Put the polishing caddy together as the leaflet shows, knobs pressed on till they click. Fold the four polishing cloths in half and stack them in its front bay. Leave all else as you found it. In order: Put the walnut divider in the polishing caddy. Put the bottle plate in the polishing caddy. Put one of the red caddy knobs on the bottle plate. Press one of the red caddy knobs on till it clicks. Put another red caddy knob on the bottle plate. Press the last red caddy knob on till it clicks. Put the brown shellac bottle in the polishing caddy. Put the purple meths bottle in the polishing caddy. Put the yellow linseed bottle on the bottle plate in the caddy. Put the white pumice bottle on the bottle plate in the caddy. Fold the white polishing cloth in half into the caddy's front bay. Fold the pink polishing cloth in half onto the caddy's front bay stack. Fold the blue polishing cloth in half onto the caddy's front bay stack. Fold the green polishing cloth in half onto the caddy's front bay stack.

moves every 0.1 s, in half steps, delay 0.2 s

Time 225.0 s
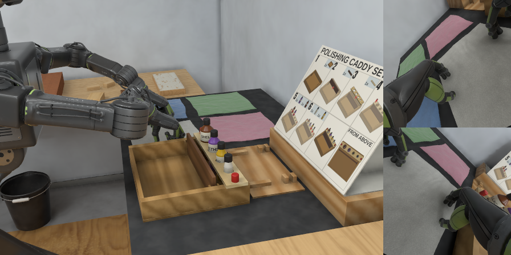C522 R472642564501600505594497535042t514519624i524576626m506576626r490540566l479539559e458584476 L463641610503600496400502493043t514482624i524424625m506425625r490460566l478461560e376581656

hold
hold
Rt502498500 Lt502499500
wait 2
R499504498498500501500 L499504498500500500500
R499504498497502503500m500501500 L499504498499500503500
hold
R497506497501500502500 Lt502498500
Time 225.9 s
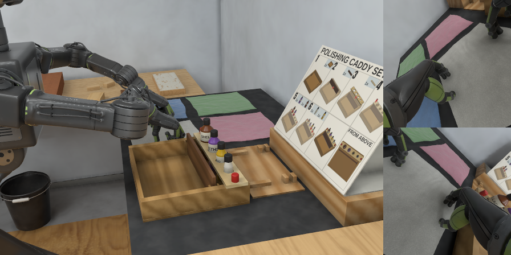C522 R472642564500600504594498535042t515518624i524576626m506575625r490540566l479539559e458584477 L463641610502600496400502493043t515482624i524424625m506424625r490460566l478461560e376581656

Rt503499501
hold
hold
hold
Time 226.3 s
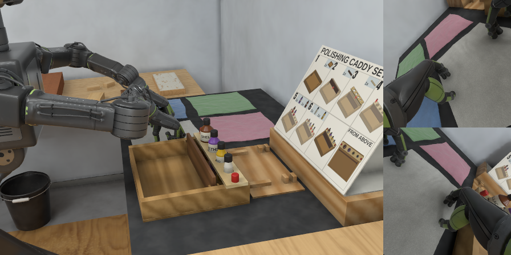C522 R472642564499600504594499535042t515519625i524576626m506575625r490540566l479539559e458584476 L463641611501600496400501493043t515482624i524424625m506425625r490460566l478461560e376581656

Rt503498500
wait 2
R497506497498502501500t501505500i500494500m500496501 L499504498501500502500t501494500i500504500m500505500
R497504497497502503500 L499504498500500504500
Rt500505500i500494500m500495500 L499504498500500504500t500495500i500504500
R497506497t500505500i499494500m500500499 Lt500495500i500504500m499500500
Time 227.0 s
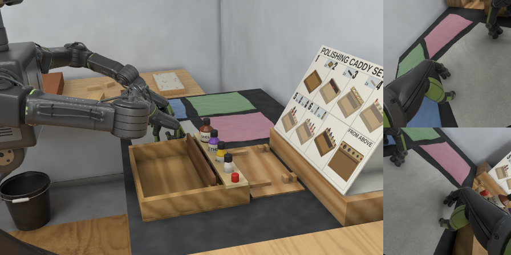C522 R472642564499600504594500534036t515521625i524571626m506575626r490540566l479539559e458584477 L463641611500600496400500493038t515479625i523427625m506426625r490460566l478461560e377581656

Rt500504500i500494500m500501500 L495506498t500496500m500499500
Rt500505500i500494500 L493506499t500495500i500504501
Rt500505499i500497499 Lt500495500i500504501
R497508497t500505500 Lt500495500i500505500m500499501
